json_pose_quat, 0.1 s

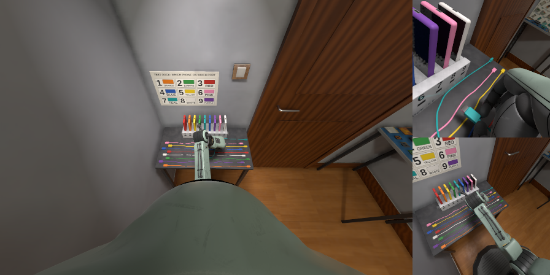R 607 -51 825, 17 12 -98, 23 -97 -7, 1, tips 22 41 129, 24 69 131, 8 54 76, -14 52 68. Base. Camera 102 2 1644, 58 1 -82, 2 -100 0
{"arm": {"position": [0.607, -0.051, 0.825], "rotation": [0.048, -0.988, -0.114, -0.092], "gripper": 0.001, "thumb": [0.022, 0.041, 0.129], "index": [0.024, 0.069, 0.131], "middle": [0.008, 0.054, 0.076], "ring": [-0.014, 0.052, 0.068]}, "base": [0.000, 0.000, 0.000]}

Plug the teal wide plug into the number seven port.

{"arm": {"position": [0.607, -0.051, 0.824], "gripper": 0.000, "thumb": [0.023, 0.049, 0.125], "index": [0.025, 0.062, 0.127]}}
